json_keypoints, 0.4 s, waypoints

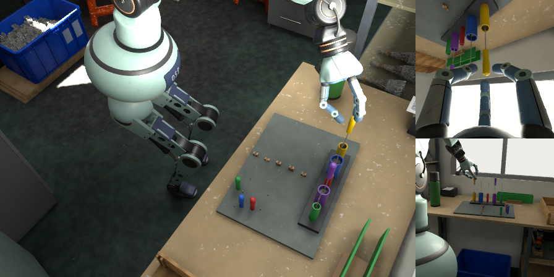R 613 -267 207, 43 -53 -73, 90 24 36, 32, tips 0 -24 147, 21 12 147, -21 12 146. Base. Camera 498 -890 905, -23 55 -80, 96 28 -8
{"arm": {"points": [561.7, -203.3, 294.9, 589.3, -272.7, 197.4, 636.6, -260.3, 216.0], "thumb": [0.0, -24.0, 146.5], "index": [21.0, 12.4, 146.6], "middle": [-20.9, 12.1, 146.3]}, "base": [0.0, 0.0, 0.000]}

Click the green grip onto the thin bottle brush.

{"arm": {"points": [515.7, -202.9, 296.9, 525.2, -273.5, 197.0, 574.3, -272.5, 214.5], "index": [20.5, 12.5, 146.6], "middle": [-21.5, 12.1, 146.1]}, "base": [0.0, 0.1, 0.000]}
